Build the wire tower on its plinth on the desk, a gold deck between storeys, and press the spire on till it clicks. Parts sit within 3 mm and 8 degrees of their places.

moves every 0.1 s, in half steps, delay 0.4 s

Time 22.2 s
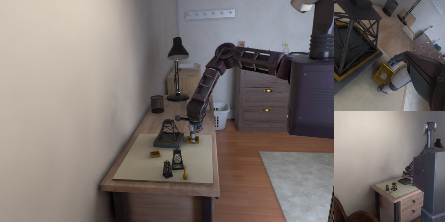C519 R523628520500600500507500600063t513503605i519579606m505579605r491534555l482533550e567537524

Rt500503500i500495500m500495500
Rm500495500
Rm500495500
Rt500504500i500495500m500495500
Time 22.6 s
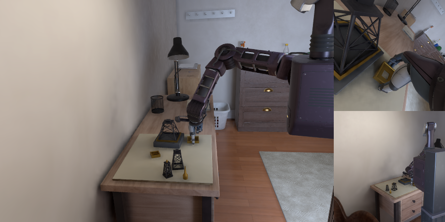C519 R523629519500600500507500600061t513503605i520577605m505577605r492534555l482533550e567538524

Rt500504500i500495500m500495500
Ri500495500m500495500
Rt500499500i499500500m500499500
Rt500507500i500497500m500497499r500500499l501500499
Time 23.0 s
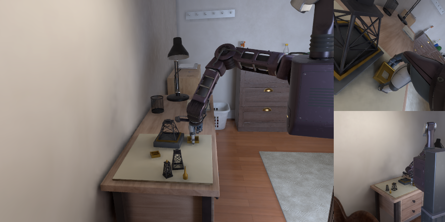C519 R523629520500600500507500600055t513505605i520573605m505573605r492534555l482533550e567538524

Rt501515499i499494500m500495499r500500498l501500498
Rt501520498i500491499m500492498
R505498503r500500497l501500498
R505494503t501519497i499490499m500490498l501500498
R504484501500496500500r500500498
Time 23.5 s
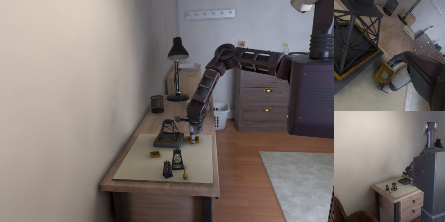C519 R523629519500600500507500600050t513507605i520570605m505569605r492534555l482533550e567538524

R504476501500486500500r500500498l500500498
R504464501500476500500r500500498l500500498
R505454503502466500500
R502446502502462502500r500500498l500500498
R498444502500460500500
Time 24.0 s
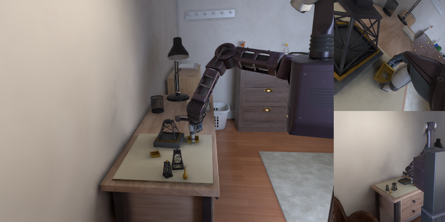C519 R523628520500600500506500600048t513508605i520569605m506569605r492534552l483533547e567537525

R496444503500460500500
R492444503500460500500
R490446502500460500500r500501499l500501499e511488504
R484446503500460500500e512500510
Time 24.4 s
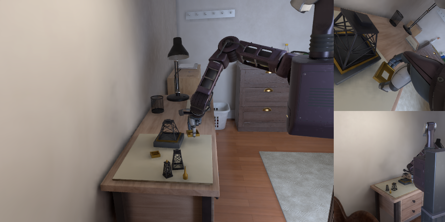C519 R523619519500600500486500599048t513508604i520569605m506569605r492533550l482533545e572529527

R480450503500460500500e508510511
R472454503500460500500e501512506
R466462502500460500500i500490499r500501499l500501500e490520502
R458470501500460502500e481524497
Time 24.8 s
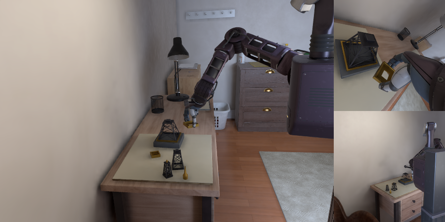C519 R521608519500600500459500591048t513508604i520569605m506569605r492534549l482533544e579522531

R454480502500460502500e470532493
R452486502500460500500e463534488
R449494501500460500500e456526479
R449498501500460500500e449524472
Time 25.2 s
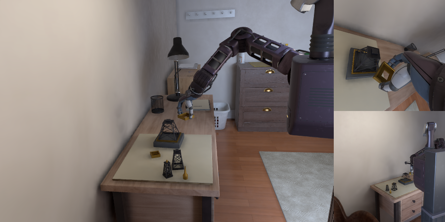C519 R515599519501600500436500577048t513508604i520569605m506569605r492534548l482534543e586523536

R455506500500460502500e449524472
R465514500500460502500
R482518501500462502500
R494518501500468500500
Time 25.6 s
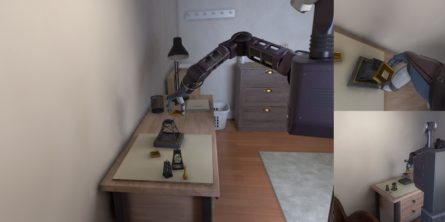C519 R504596519501600500417501556048t513508604i521569605m506569605r492535547l482535543e586527538

R502514502500478500500
hold
hold
hold
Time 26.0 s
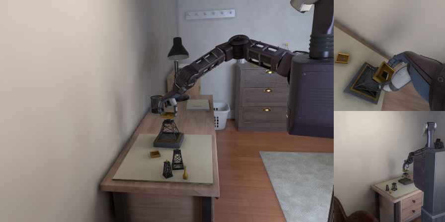C519 R496598519500600500405500532048t513508604i521569605m506569605r492535547l482535543e583530537

hold
hold
R508500501
R508500499
hold
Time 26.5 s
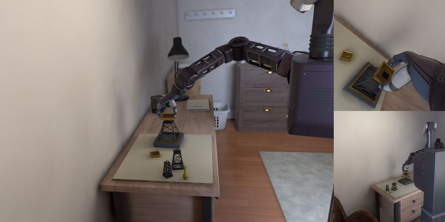C519 R495599519500600500403500523048t513508604i521569605m506569605r492535547l482535543e583532538

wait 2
R506502501
R506506501
R508510501
R508512501
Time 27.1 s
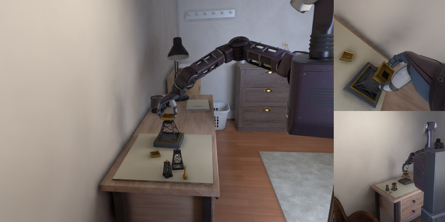C519 R495599519500600500403500523048t513508604i521569605m506569605r492535547l482535543e584532538

R506512501
R506510501
R506510501
R508510501
R507510503
